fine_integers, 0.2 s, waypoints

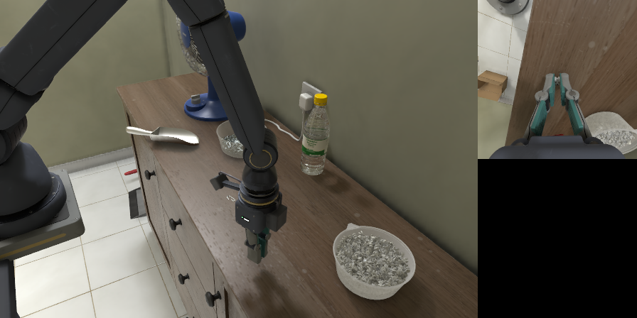R 450 -152 43, 0 0 -100, 93 36 0, 7. Camera 200 -531 562, 40 72 -56, 87 -50 -1
44988,-15237,4332,17736,25926,12,740

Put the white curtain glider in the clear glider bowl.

45378,-15551,4832,17510,26080,11,496
